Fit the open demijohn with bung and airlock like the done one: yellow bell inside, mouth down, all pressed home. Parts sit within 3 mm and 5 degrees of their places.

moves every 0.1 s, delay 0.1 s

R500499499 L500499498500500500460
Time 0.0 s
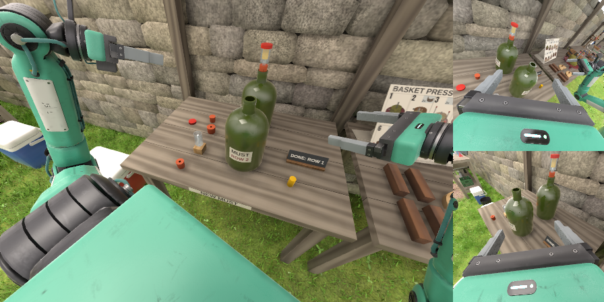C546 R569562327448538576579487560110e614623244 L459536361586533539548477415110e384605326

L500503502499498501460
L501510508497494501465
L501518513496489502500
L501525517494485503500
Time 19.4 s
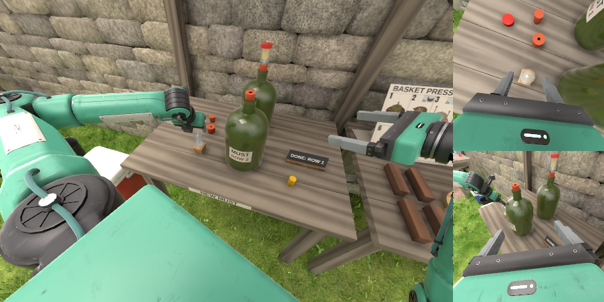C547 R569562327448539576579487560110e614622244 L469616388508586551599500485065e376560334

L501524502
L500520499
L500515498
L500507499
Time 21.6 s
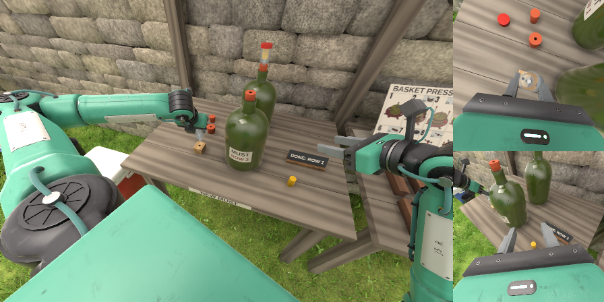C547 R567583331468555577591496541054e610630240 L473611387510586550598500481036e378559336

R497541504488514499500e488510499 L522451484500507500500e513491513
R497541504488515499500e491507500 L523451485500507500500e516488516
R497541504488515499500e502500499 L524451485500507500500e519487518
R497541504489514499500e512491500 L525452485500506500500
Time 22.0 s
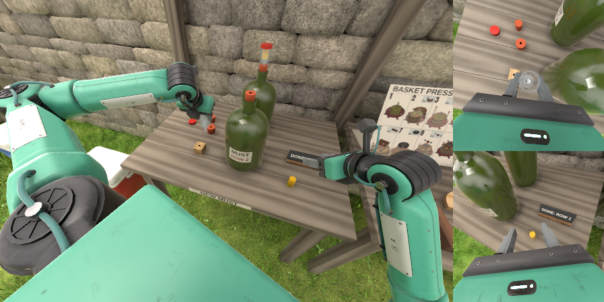C547 R566601333485568571598501520054e607632239 L482590380515586549596500471036e384555342

R498540505489514499500e515487503 L526453485500506500500
R498539505489514499500e513485507 L528454486500507500500
R498534505490512499500e511485509 L529454488500507500500
R500525504492509499500e509486509 L531454489500507500500
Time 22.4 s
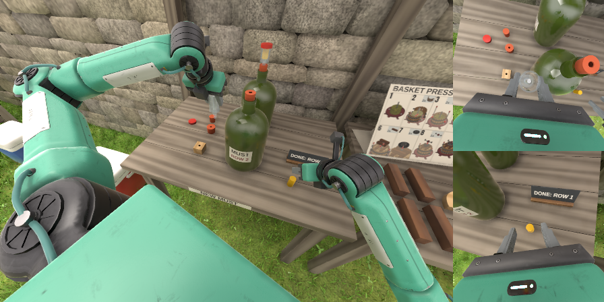C547 R564619336500580561600500499054e612626241 L494570375520586547592500461036e395547350

R500515502495506500500e506489507 L533456490500507500500
R500506500 L536457492500507500500
L537464498500506500500
L538473505500506499500
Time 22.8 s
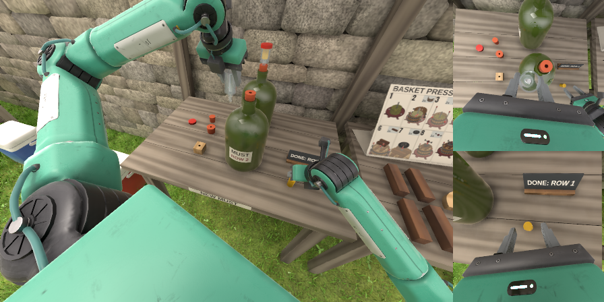C547 R564625337505583555600500491054e614624243 L508551372524586545588500452036e411537358

L532484511500505499500
L521496512501504500500
L511501509
hold
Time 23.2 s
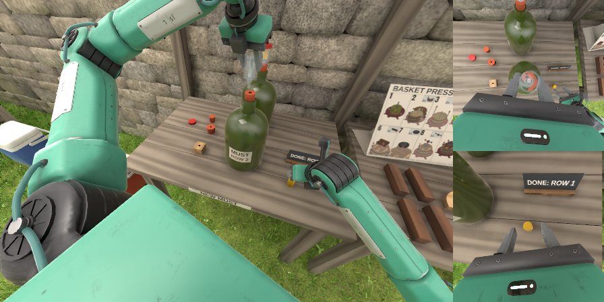C547 R564625337505583555600500492054e614624243 L520547376527586543584500446036e420535360

L501499499
hold
hold
hold
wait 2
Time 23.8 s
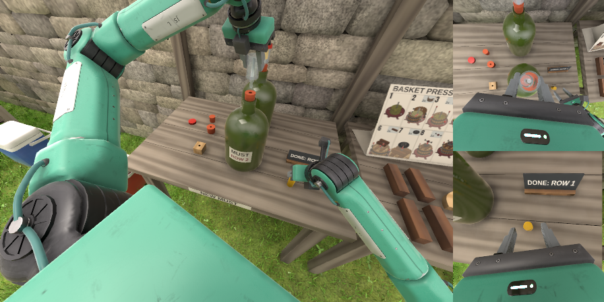C547 R564625337505583555600500492054e614624243 L520547377527586544584500446036e420535361

R500498498 L499499498
hold
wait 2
L501504499
L501510499
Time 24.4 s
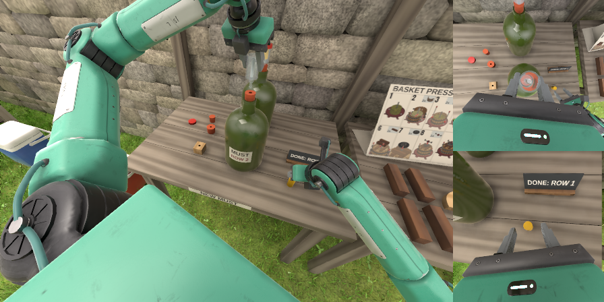C547 R564625337505583555600500492054e614624243 L520547377527586544584500446036e420535361

L501514499
L501514499e496504500
L500513498
L500511498
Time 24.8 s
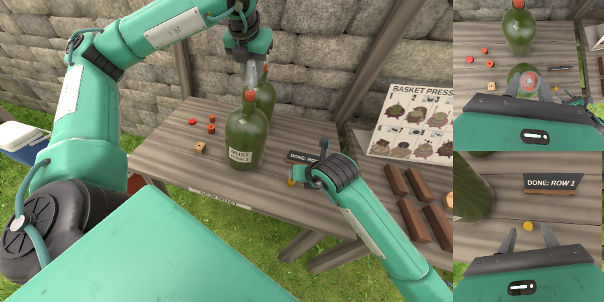C547 R564625337505583555600500492054e614624243 L520553377527586544584500446036e418537360

L500507499
hold
hold
R500504503e506494502 L501506500
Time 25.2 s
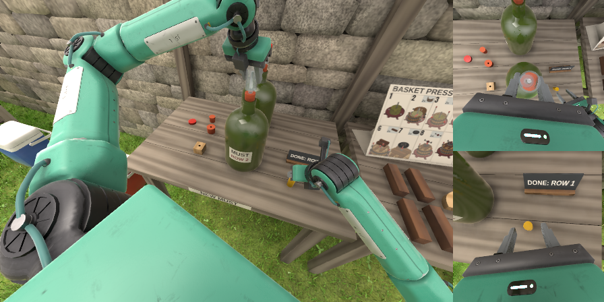C546 R564625337505583556600500492054e614624243 L520556377528586544584500446036e418538361

R500510507e509489503 L502512501
R500517510e504495502 L502518502
R500522511 L503523503
R500521509 L503523503
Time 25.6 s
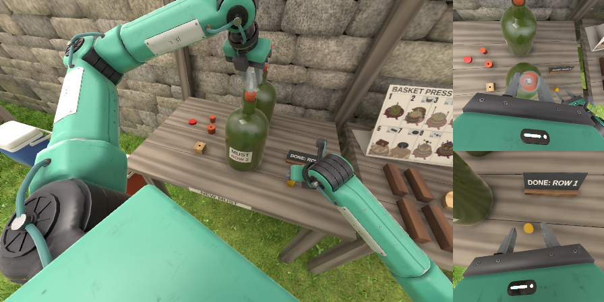C546 R564630341505583556600500492054e616622244 L521556378528585545585500447036e418539362

R500515504
R500508501
hold
R500500501
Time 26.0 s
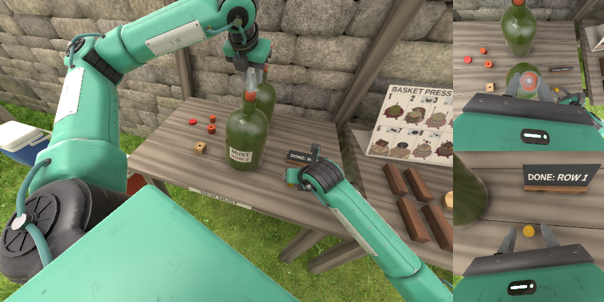C546 R564636342505583556600500492054e615623243 L521556379528585545585500447036e418539362

L503523503498501501500
hold
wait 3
R501500503
hold
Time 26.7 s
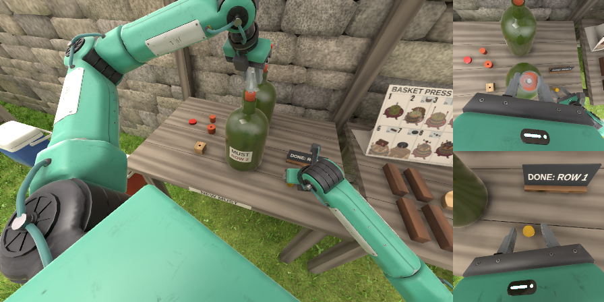C546 R564636343505583556600500492054e615623244 L521556379528585545584500446036e418539362

hold
R500500501
hold
L503522503
L502516502
L501510500
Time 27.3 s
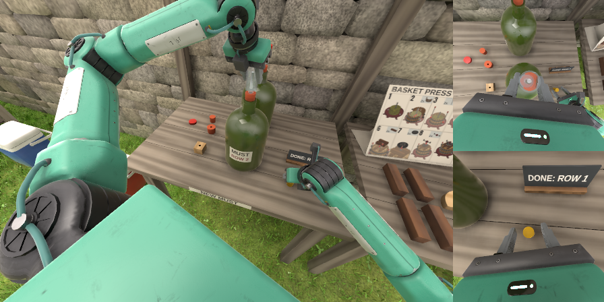C546 R564636343505583556600500492054e615623244 L521556379528585545584500446036e418539362

L501504499
L500498498
L500497497
hold
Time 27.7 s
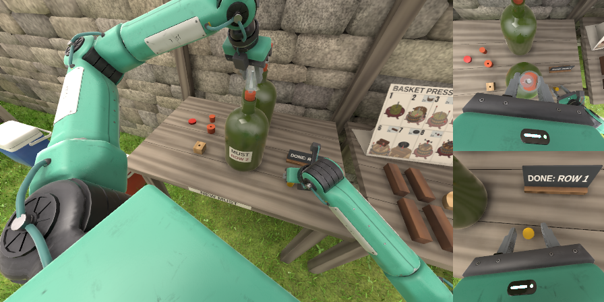C547 R564636342505583555600500492054e615623243 L521555377528585544584500446036e418539361

hold
hold
R500500498500500500460 L500497497499500500536
R500500498500500500460
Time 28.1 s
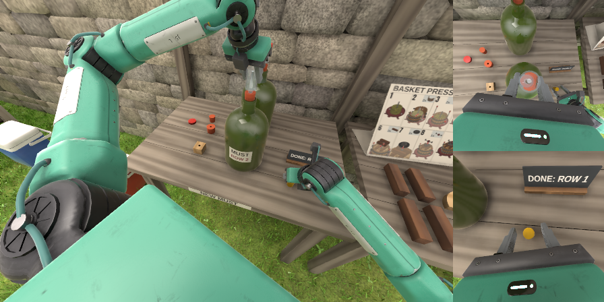C547 R564635342505583555600500492048e615623242 L520556377528586544584500446038e418539360

R500500499500500500460
R500500499500500500474
R500499499 L500500498
R500492499 L496499493
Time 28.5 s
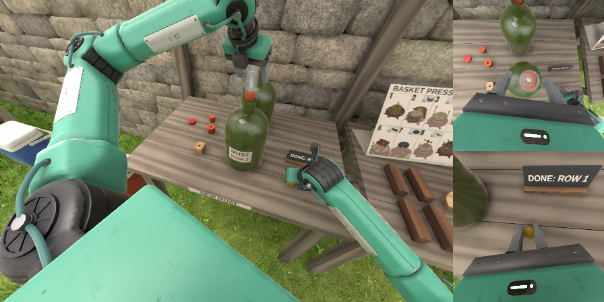C547 R564635342505583555600500492024e615623243 L520555377528586543584500446072e418538361

R499482500500499500500 L491497485
R494469502500498500500 L483498477501498500500
R490460503500497500500 L477501474500496500500e482500493
R486453505500497500500 L471510483500495500500e476504490
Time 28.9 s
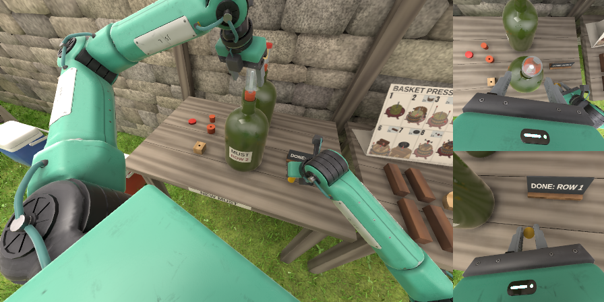C547 R562624343503583555600500494024e615618249 L514555369527586544586500448072e412538358

R483450506500497500500e503465530 L468520495500494501500
R481450507500497500500e502461532 L468530510499493501500
R481450507500496500500e501458530 L470534520499493500500
R480450507500496501500e499456529 L472536526500493500500
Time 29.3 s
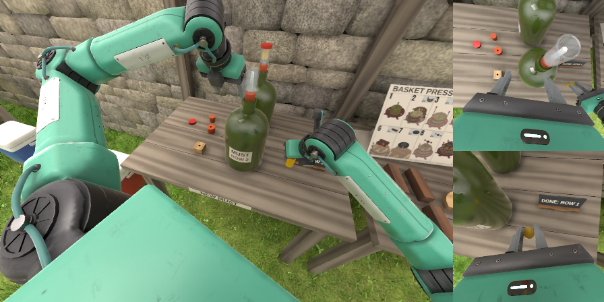C547 R554603346501583555600499499024e615602262 L500567372522586546590500457072e399546353

R480449508501496501500e494460527 L474535528500493500500
R480450508501496500500e492458525 L475534530500493501500
R479450508500496500500e492451524 L475533532500493501500
R479451509500497500500 L475534532501493500500
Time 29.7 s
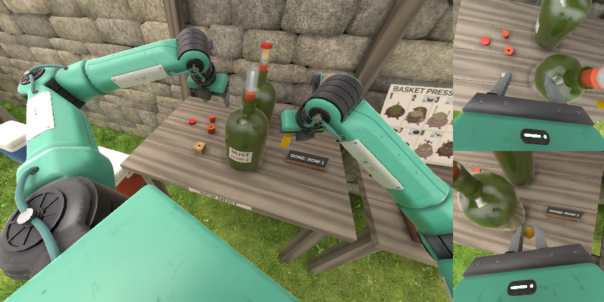C547 R545581350498583555600499505024e612582273 L489582385517586547594500466072e390553347

R479451510500497501500 L476533532501493500500
R478451510501496501500e485455517 L477532532500494500500
R478451511501496500500e484451515 L477532532500494500500
R479452512501497500500e478457515 L476532532500494500500
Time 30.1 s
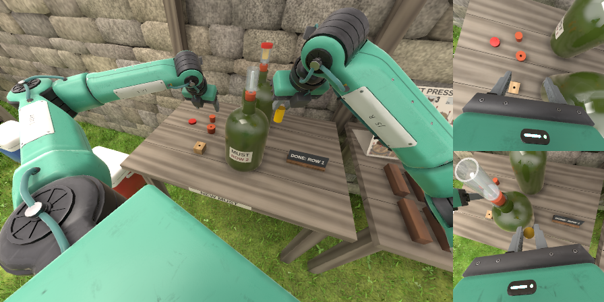C547 R537563354495583555600500509024e607568280 L480595398513586549597500474072e386556343

R478453514500496500500e477457512 L476532533500493500500
R478454516500496500500e478453508 L476532534501493500500
R478455518501497501500e474457507 L476532533501494500500
R479461521501497501500e473461505 L476530533501494500500
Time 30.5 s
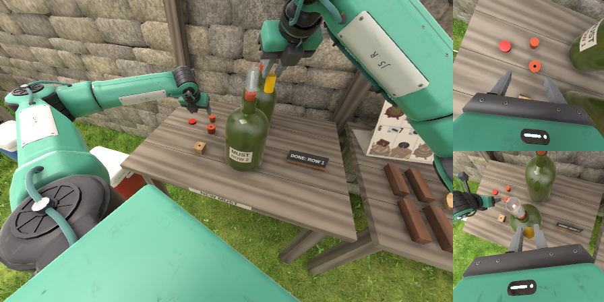C547 R526541363492584554599500515024e595543285 L469612415508586550599500485072e384559341

R481469523501497500500e471463504 L477531533500494500500
R488480521501498500500e477476503 L477531533500494500500
R494491516501498500500 L477531532500494500500
R498497508 L479528530500494500500
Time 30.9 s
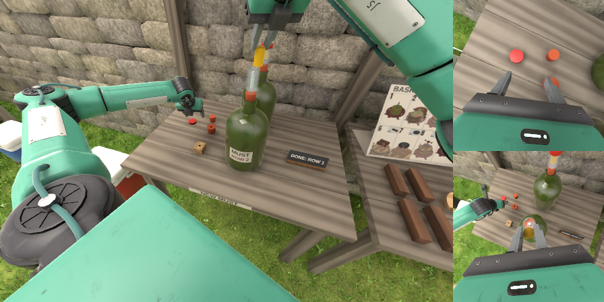C547 R520532372490583554598500519024e586532287 L458626430503587550600500494072e387561344

L481525527501495500500
R501499498 L486518520501497500500
L491511512501498500500
L496505505
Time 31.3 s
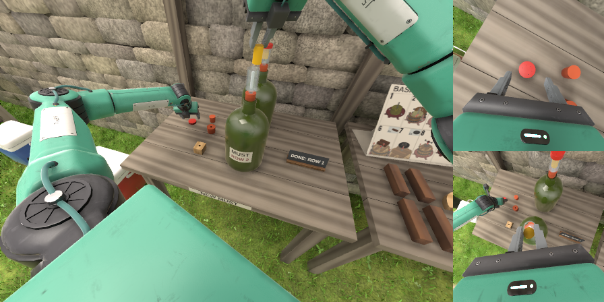C547 R520532373490583554598500519024e585532287 L452635439500587550600500500072e389563346

hold
hold
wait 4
R500498497 L501498499
R500498496 L501497499
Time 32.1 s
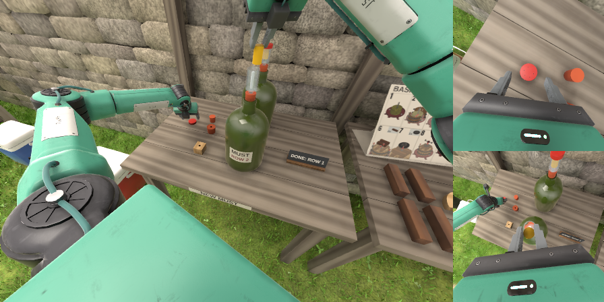C547 R520532373490583554598500519024e585532287 L451636440500586550600500500072e390563346

hold
hold
L500499499
hold
R499501503 L500501502
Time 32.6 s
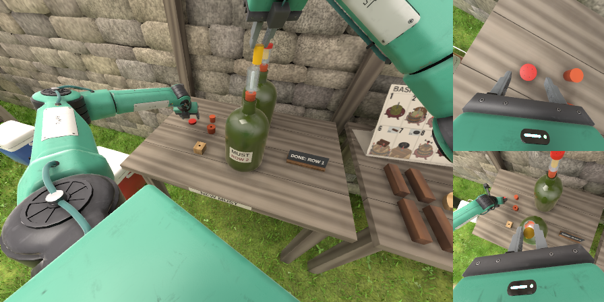C547 R520532372490583554598500519024e585532287 L452635440500586550600500500072e390563346

R498504511 L500504506
R498510513 L500510510
R498515508 L500516512
R500518503 L501517509
